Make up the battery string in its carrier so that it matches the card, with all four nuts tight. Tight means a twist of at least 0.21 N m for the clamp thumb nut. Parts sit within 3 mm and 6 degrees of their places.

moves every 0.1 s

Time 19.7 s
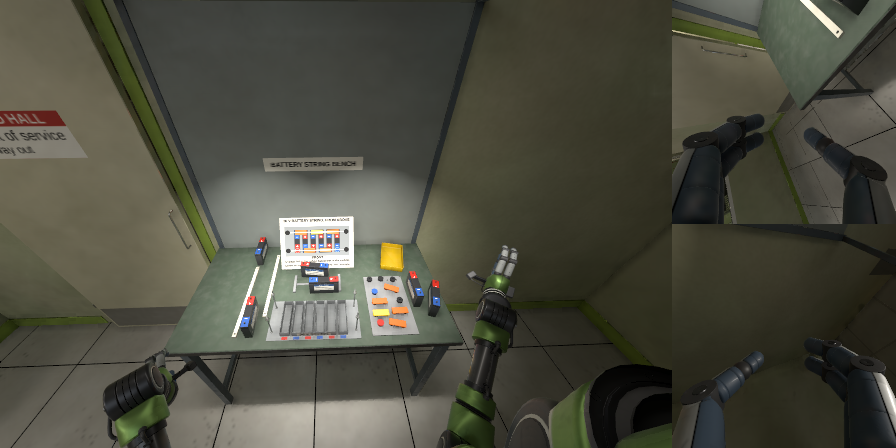C537 R641638380550459576478409466044t500469645i512530647m488530647e563665263 L376685320449556565535583456043t500531645i512470647m488470647e449666227 E491537

R505572459470505521500
R498568452470505521500
R493564448471505521500
R487559442472505521500
R481554439472505521500
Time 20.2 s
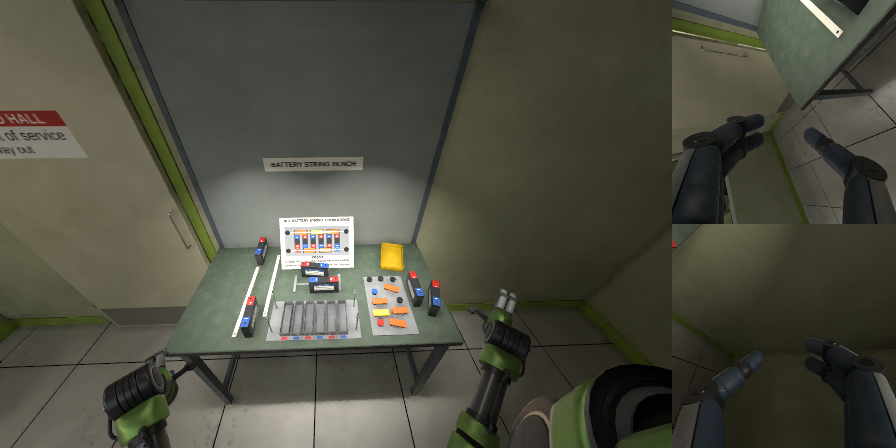C537 R638669358561513578508401510044t500469645i512530647m488530647e555666252 L376685320449556565535583456043t500531645i512470647m488470647e449666227 E491537

R475547435473505521500
R472540435474505521500
R474530444479504518500
R478520457484503514500
R487510475491502508500
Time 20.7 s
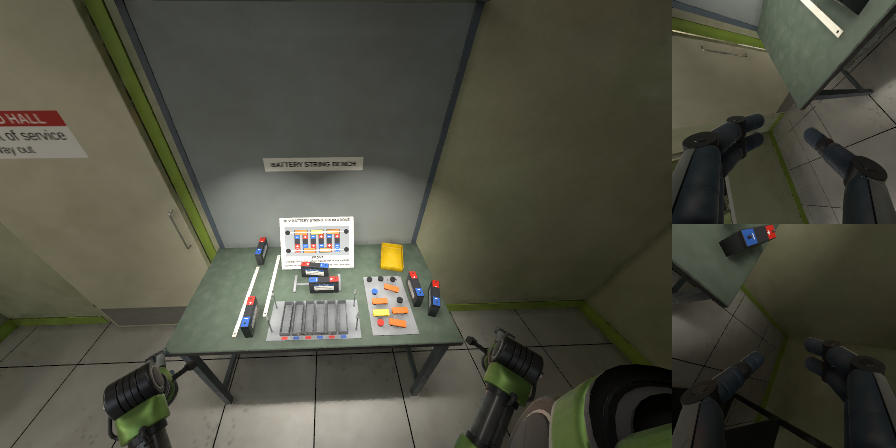C537 R627685333556554564536416540044t500469645i512530647m488530647e548666244 L377685320449556565535583456043t500531645i512470647m488470647e450666227 E491537

R495504489
R499501497
hold
hold
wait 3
R501499498
